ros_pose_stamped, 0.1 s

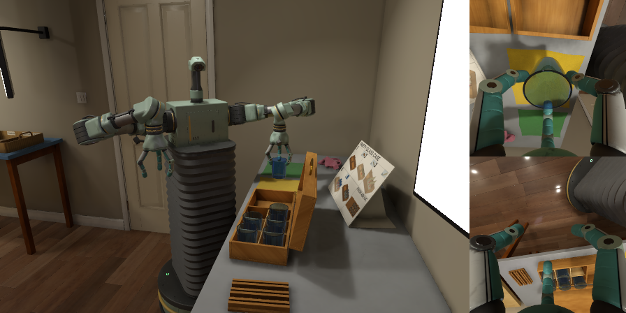R 400 -299 259, 1 0 -100, -17 99 0, 86, tips 0 -51 146, 44 25 146, -44 26 146. L 333 298 191, 0 1 -100, -9 -100 -1, 67, tips 0 41 146, 36 -21 146, -36 -21 146. Base. Camera 1571 -531 670, -86 41 -29, 43 90 -1
right_pose: {position: {x: 0.4002, y: -0.2987, z: 0.2587}, orientation: {x: -0.084, y: 0.996, z: 0.000, w: 0.003}}
right_gripper: {position: 0.0858}
right_thumb: {thumb_x: 0.0000, thumb_y: -0.0511, thumb_z: 0.1464}
right_index: {index_x: 0.0437, index_y: 0.0253, index_z: 0.1465}
right_middle: {middle_x: -0.0443, middle_y: 0.0255, middle_z: 0.1462}
left_pose: {position: {x: 0.3330, y: 0.2979, z: 0.1909}, orientation: {x: -0.999, y: 0.046, z: -0.001, w: 0.003}}
left_gripper: {position: 0.0672}
left_thumb: {thumb_x: 0.0000, thumb_y: 0.0410, thumb_z: 0.1460}
left_index: {index_x: 0.0365, index_y: -0.0211, index_z: 0.1461}
left_middle: {middle_x: -0.0362, middle_y: -0.0208, middle_z: 0.1463}
base: {forward: 0.0000, left: 0.0000, turn_left: 0.000}

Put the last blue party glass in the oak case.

right_pose: {position: {x: 0.3999, y: -0.2989, z: 0.2583}, orientation: {x: -0.084, y: 0.996, z: 0.000, w: 0.003}}
right_gripper: {position: 0.0862}
right_thumb: {thumb_x: 0.0000, thumb_y: -0.0509, thumb_z: 0.1464}
right_index: {index_x: 0.0448, index_y: 0.0247, index_z: 0.1465}
right_middle: {middle_x: -0.0446, middle_y: 0.0258, middle_z: 0.1462}
left_pose: {position: {x: 0.3677, y: 0.2466, z: 0.1936}, orientation: {x: -0.996, y: 0.093, z: -0.002, w: -0.003}}
left_gripper: {position: 0.0522}
left_thumb: {thumb_x: 0.0000, thumb_y: 0.0229, thumb_z: 0.1411}
left_index: {index_x: 0.0124, index_y: -0.0072, index_z: 0.1381}
left_middle: {middle_x: -0.0127, middle_y: -0.0077, middle_z: 0.1379}
